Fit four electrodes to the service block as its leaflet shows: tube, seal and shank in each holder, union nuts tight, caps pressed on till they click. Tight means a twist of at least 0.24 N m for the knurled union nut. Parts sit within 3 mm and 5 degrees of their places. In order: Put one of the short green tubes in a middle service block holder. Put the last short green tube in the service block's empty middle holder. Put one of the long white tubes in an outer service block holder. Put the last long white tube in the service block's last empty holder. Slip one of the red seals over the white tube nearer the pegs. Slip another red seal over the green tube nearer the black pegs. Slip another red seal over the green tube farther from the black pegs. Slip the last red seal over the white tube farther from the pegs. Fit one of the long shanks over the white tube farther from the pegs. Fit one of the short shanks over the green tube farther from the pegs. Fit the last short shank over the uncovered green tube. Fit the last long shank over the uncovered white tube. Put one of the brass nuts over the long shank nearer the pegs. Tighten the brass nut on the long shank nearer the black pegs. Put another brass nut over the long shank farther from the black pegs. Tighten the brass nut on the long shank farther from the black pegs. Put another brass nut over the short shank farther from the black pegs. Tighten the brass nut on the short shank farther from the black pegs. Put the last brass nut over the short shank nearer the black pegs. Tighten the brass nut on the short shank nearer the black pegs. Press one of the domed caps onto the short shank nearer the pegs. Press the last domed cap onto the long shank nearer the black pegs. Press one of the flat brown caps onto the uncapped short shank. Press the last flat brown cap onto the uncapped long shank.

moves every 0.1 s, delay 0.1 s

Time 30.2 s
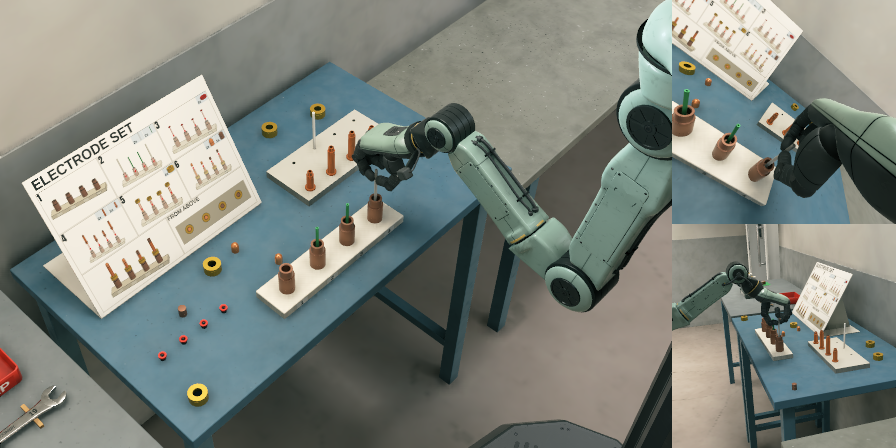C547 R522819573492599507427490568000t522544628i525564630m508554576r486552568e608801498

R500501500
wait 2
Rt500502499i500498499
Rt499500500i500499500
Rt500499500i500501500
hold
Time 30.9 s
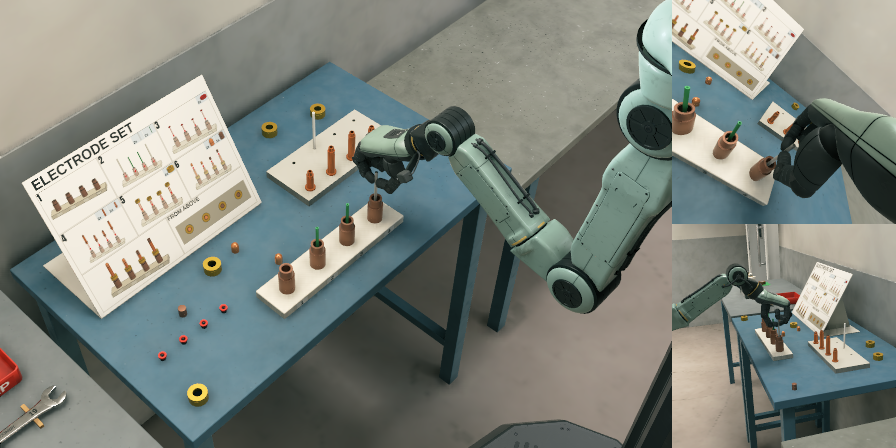C547 R522820573492599507427489568000t522543628i525565630m508554576r486552568e608801497

Rt501499500i500501500
Rt501499500i500502500
Rt500495500i499506500m500500501r500500501
Rt500493500i499509500m500499506r500498505
Rm500499507r500497508
Rt500498500i499504500m500500507r500498508
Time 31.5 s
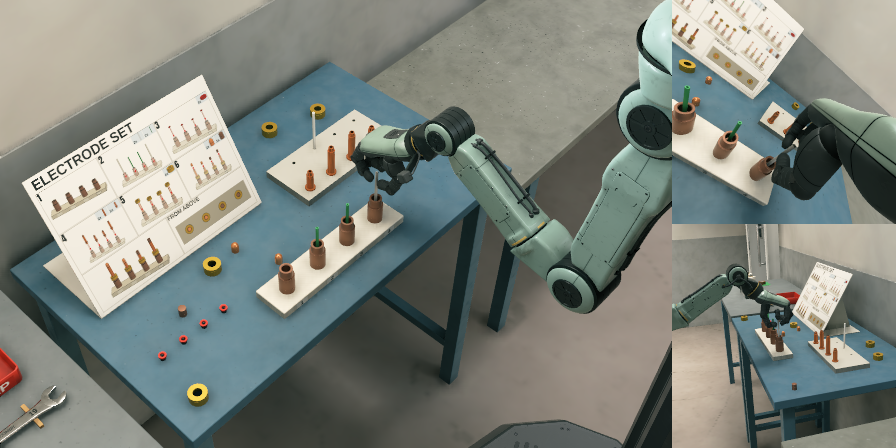C547 R522820573492599507427489568005t522538628i524572630m508554578r486551570e608801497

R500496500t500501500m499500507r500499506
R500489500m499499506
R500481500t500499500i500502500m500500503r500500502
R500476500m500500502
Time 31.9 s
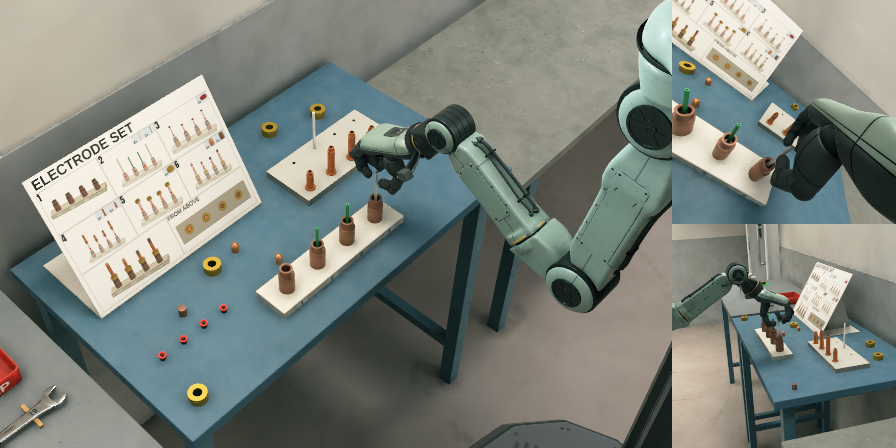C547 R522818573492599507427489568008t522537628i524576630m508553588r486548578e608801498

R498476504t500499501i500501500
R494482510
R490488517
R485492524
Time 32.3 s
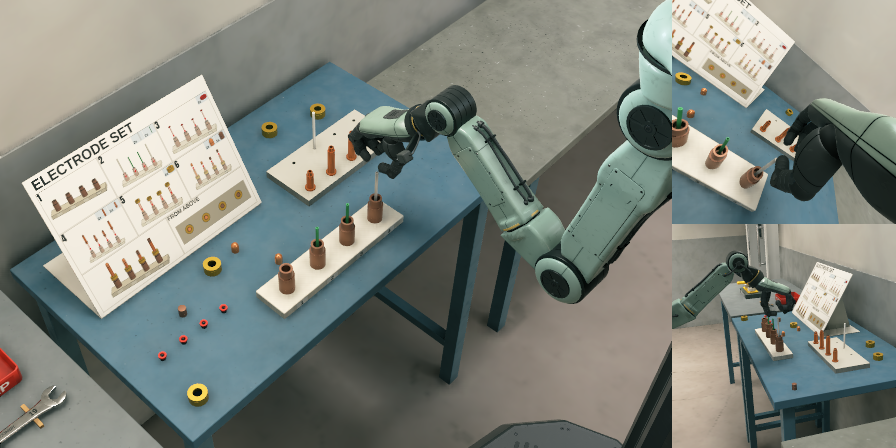C547 R521808575492599507427489568010t522536629i524577630m508553589r486549579e603800503

R481495531
R478498537
R477500541
R476502542
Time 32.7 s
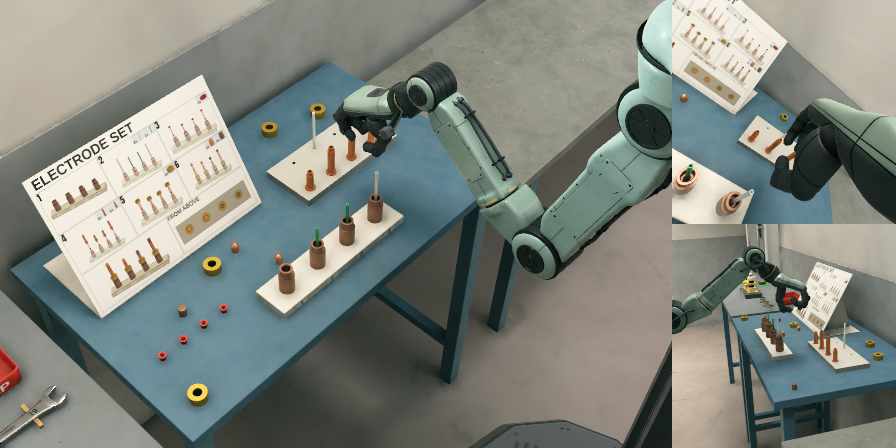C547 R512806588493600507427490568010t522536629i524577630m508553589r486549579e593796514

R476504541
R475505541
R475505541
R476506540
